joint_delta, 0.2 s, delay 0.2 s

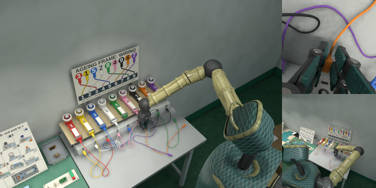R joints 109 35 48 101 99 57 -109, 758 -176 51, 3 -2 -100, 21 98 -1, 15. Torso joints 668. Camera -10 711 1464, 49 -54 -68, -73 -69 2

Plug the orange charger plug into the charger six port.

R497495503490504501496485
